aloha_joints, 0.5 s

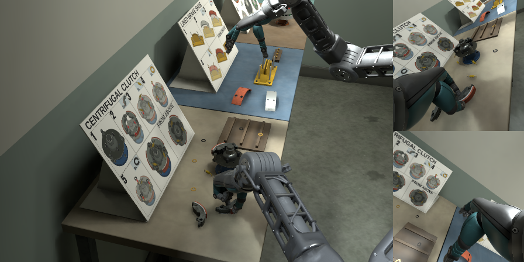R joints 52 37 -20 108 41 -107 28, 573 -276 259, 0 0 -100, 100 0 0, 96, tips 15 -12 123, 21 106 124, 4 106 125, -13 107 122. L joints 39 56 -53 120 51 -60 19, 487 160 22, 0 0 -100, -80 60 0, 5, tips 15 -32 124, 16 -61 125, 7 -43 72, -10 -41 64. Torso joints 289. Base. Camera 290 990 802, 28 -79 -55, -94 -34 1
[0.685, 0.969, -0.932, 2.091, 0.898, -1.056, 0.339, 0.05, 0.015, -0.032, 0.124, 0.016, -0.061, 0.125, 0.007, -0.043, 0.072, -0.010, -0.041, 0.064, 0.911, 0.638, -0.345, 1.893, 0.719, -1.870, 0.486, 1.00, 0.015, -0.012, 0.123, 0.021, 0.106, 0.124, 0.004, 0.106, 0.125, -0.013, 0.107, 0.122, 0.289, 0.000, 0.000, 0.000]

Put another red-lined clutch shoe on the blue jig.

[0.869, 0.835, -0.936, 1.911, 1.286, -1.146, -0.207, 0.00, 0.018, -0.054, 0.116, 0.019, -0.040, 0.117, 0.007, -0.044, 0.067, -0.010, -0.042, 0.058, 0.911, 0.638, -0.345, 1.893, 0.719, -1.870, 0.485, 1.00, 0.015, -0.012, 0.123, 0.021, 0.106, 0.124, 0.004, 0.106, 0.125, -0.013, 0.107, 0.122, 0.289, 0.000, 0.000, 0.000]
